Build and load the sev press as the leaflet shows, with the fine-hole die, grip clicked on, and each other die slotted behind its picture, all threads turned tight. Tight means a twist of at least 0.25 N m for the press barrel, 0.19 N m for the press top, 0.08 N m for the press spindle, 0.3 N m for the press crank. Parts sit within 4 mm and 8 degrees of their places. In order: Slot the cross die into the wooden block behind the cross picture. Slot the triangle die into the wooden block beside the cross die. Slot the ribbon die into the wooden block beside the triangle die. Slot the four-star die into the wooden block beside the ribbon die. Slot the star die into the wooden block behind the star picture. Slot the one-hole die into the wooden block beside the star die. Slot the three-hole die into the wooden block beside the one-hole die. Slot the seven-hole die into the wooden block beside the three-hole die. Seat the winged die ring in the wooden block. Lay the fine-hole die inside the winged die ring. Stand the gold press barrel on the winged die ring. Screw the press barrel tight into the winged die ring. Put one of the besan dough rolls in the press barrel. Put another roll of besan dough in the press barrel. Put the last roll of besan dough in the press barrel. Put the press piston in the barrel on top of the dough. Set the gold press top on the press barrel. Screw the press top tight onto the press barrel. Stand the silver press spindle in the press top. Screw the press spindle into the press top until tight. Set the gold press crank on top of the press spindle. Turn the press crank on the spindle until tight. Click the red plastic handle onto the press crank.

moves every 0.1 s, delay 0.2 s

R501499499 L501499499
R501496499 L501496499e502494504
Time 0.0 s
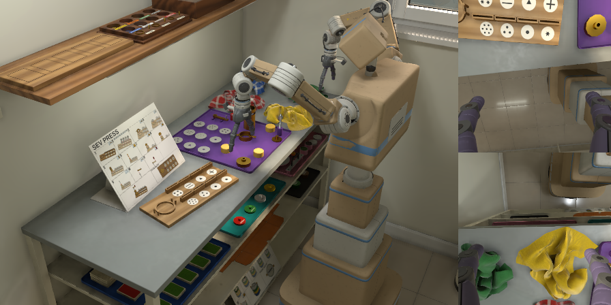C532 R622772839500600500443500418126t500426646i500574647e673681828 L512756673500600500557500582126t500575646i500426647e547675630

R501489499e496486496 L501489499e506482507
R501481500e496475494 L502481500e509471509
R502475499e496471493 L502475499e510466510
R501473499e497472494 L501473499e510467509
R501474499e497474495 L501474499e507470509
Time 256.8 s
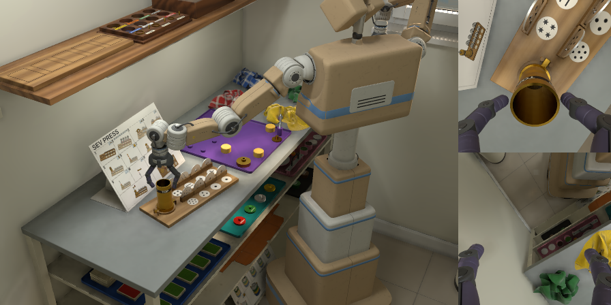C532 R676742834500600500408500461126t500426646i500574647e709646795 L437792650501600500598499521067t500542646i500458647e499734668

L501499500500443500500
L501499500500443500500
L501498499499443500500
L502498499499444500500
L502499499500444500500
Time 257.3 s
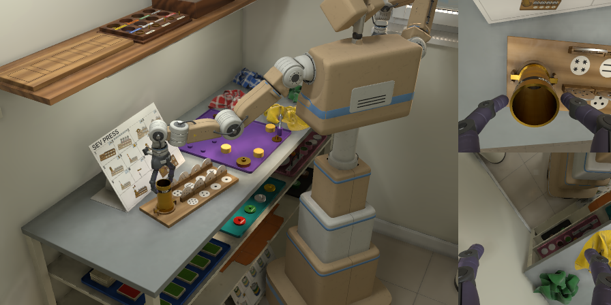C532 R676742834500600500408500461126t500426646i500574647e709646795 L437792650501600501537499593067t500542646i500458647e501738671

L502499500500442500500
L501498500499444500500
L501498499499444500500
L501498499499443500500
L501498500500449500500
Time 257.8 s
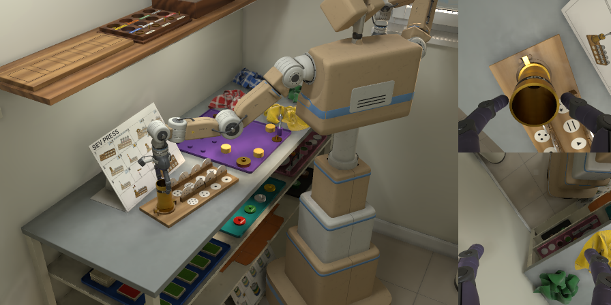C532 R676742834500600500408500461126t500426646i500574647e709646795 L437792650500600500437500578067t500542646i500458647e500737672

L502498500500457500500e496496502
L502498499500471500500
L501498499499487500500
hold
L502498500500500500500
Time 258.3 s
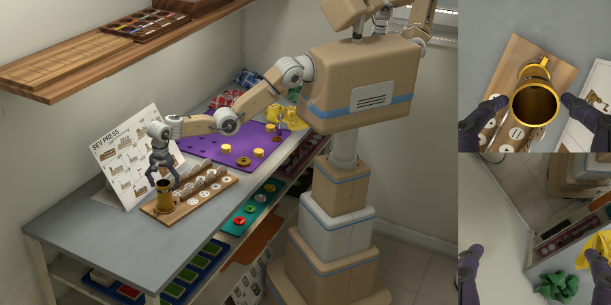C532 R676742834500600500408500461126t500426646i500574647e709646795 L437792650500600500401500513067t500542646i500458647e498735673

hold
hold
Lt500495500i500505500
hold
Lt500495500i500505500
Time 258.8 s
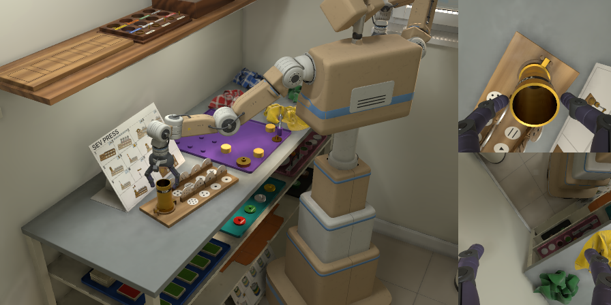C532 R676742834500600500408500461126t500426646i500574647e709646795 L437792650500600500401500512063t500540646i500460647e498736673

Lt500495500i500505500
Lt500495500i500505500
Lt500501500i500505500
Lt500493499i500512498
Lt500483496i500524493
Lt500476494i500533489
hold
Lt500476493i500533489
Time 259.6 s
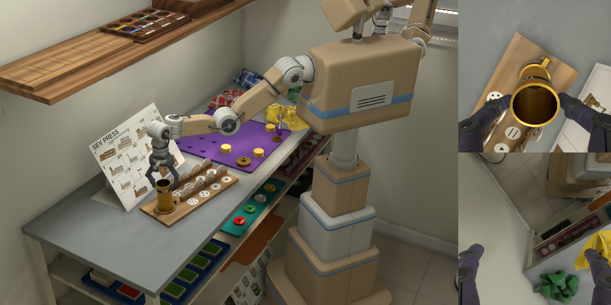C532 R676742834500600500408500461126t500426646i500574647e709646795 L437792650500600500401500512052t500535646i500466646e498736673

hold
L502498499500509500500
L502498500500525500500
L502498500500540500500
L502498499500551500500
L502498499500556500500
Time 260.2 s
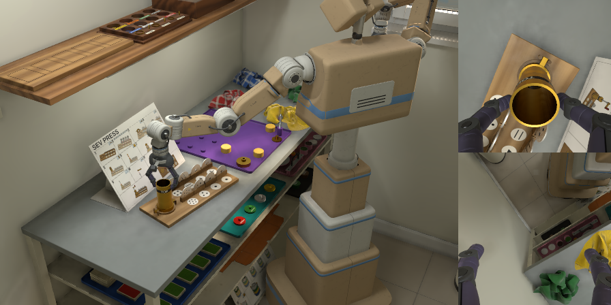C532 R676742834500600500408500461126t500426646i500574647e709646795 L437792650500600500407500536051t500534646i500466646e499737673

L502498499500556500500
L502498499501557500500
L502498499501557500500
L502498499500557500500
L502498499500558501500
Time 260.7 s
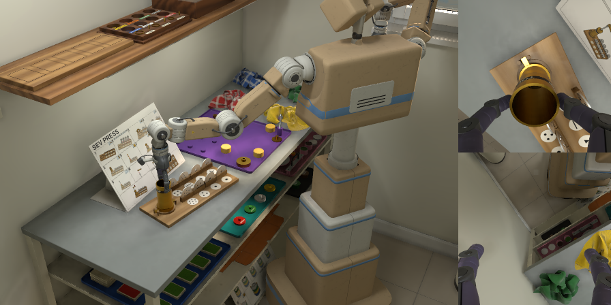C532 R676742834500600500408500461126t500426646i500574647e709646795 L437792650501600500483500599051t500534646i500466646e501739672

L502498499500556501500
L502498499500557500500e497493494
L501498499500556500500
L501498499501557500500
L501498499501557500500
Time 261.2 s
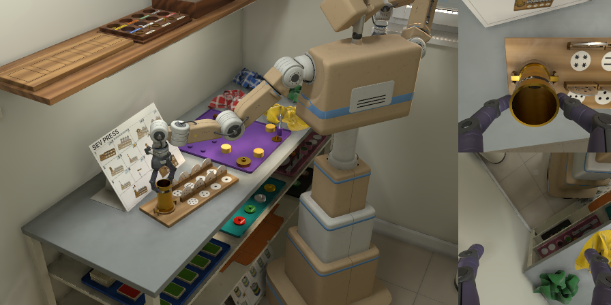C532 R676742834500600500408500461126t500426646i500574647e709646795 L437792650500600499584500554051t500534646i500466646e500737669

L501498499501558500500
L501498499500557500500
L501498499500557500500
L501498500501556500500
L501498500501557500500
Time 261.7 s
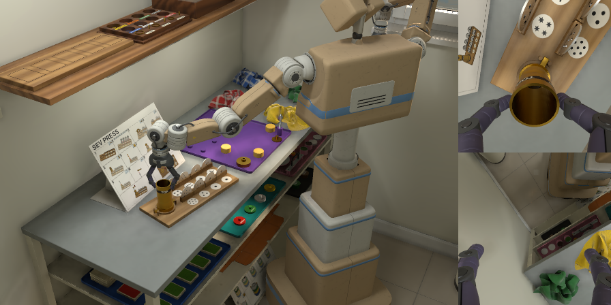C532 R676742834500600500408500461126t500426646i500574647e709646795 L437792650500600499592500462051t500534646i500466646e498731665

L501498500500558500500
L501498500500558500500
L501498500501558500500
L501498500501557500500
L501498500500558500500
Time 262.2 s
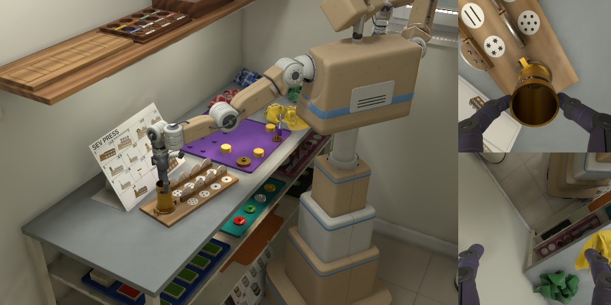C532 R676742834500600500408500461126t500426646i500574647e709646795 L437792650500600500501500400051t500534646i500466646e495721660

L501498500500557501500
L502498500500558501500
L502498500500558500500
L502498500500558500500e498494500
L502498500500558500500
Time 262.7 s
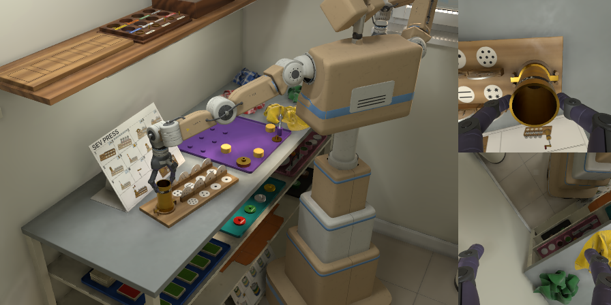C532 R676742834500600500408500461126t500426646i500574647e709646795 L437792650500600500413500451051t500534646i500466646e493715659

L502498500500553500500
L502498500500542500500
L502498499500529500500
L501498499500514500500
hold
